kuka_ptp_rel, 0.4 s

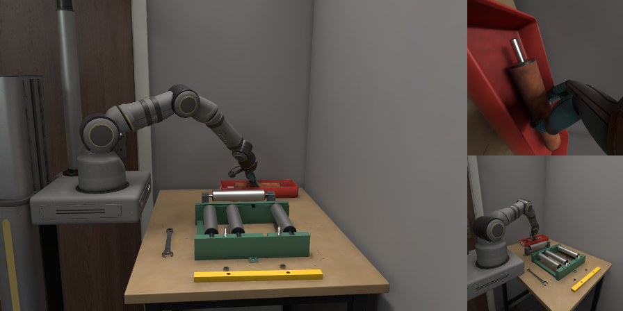R joints -19 64 14 71 56 16 -131, 572 341 28, 47 1 -88, -2 100 0, 31, tips 13 17 104, 20 60 105, 5 61 105. Torso joints 580. Base. Camera 343 -1092 465, 9 97 -21, 100 -9 1

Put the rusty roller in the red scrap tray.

PTP_REL {A1 -0.03, A2 0.34, A3 -0.03, A4 -0.38, A5 -0.09, A6 0.05, A7 0.04}
GRIP(34.7)
SET_thumb({thumb_x -1.0, thumb_y -26.5, thumb_z 8.0})
SET_index({index_x 1.7, index_y 15.7, index_z 3.5})
SET_middle({middle_x 0.6, middle_y 14.2, middle_z 4.7})
